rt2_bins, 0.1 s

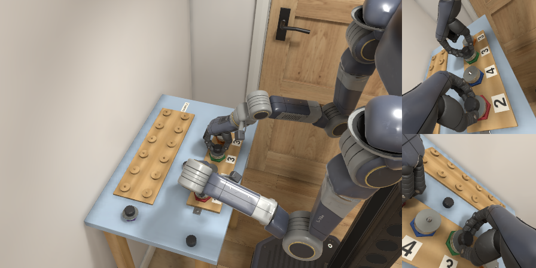R 443 -62 58, 0 0 -100, 100 -3 0, 23, tips 16 28 124, 24 66 125, 6 66 125, -10 42 56, -22 41 51. L 444 107 53, 0 0 -100, -27 96 0, 22, tips 15 -28 124, 23 -66 126, 6 -66 125, -10 -42 56, -22 -41 51. Base. Camera 257 710 935, 21 -67 -72, -95 -30 0

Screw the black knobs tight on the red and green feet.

0 128 128 128 129 127 87 232 128 128 128 128 128 128 128 128 128 128 128 128 128 128 128 128 127 128 127 128 86 235 128 128 128 128 128 128 128 128 128 128 128 128 128 128 128 128 128 128
